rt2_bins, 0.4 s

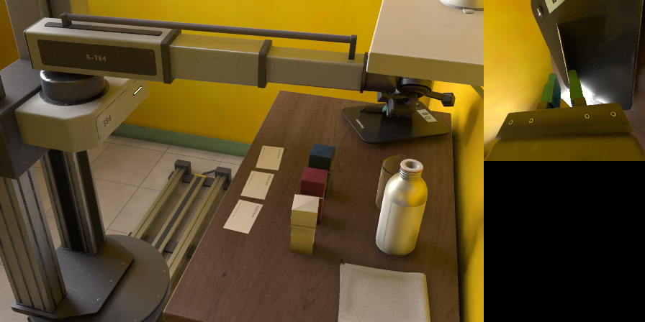R 774 189 74, -20 68 -71, 19 -68 -71, 18. Base. Camera 770 -981 680, -24 79 -57, 96 30 0

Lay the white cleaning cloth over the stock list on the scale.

0 130 122 117 106 121 128 206 128 128 128
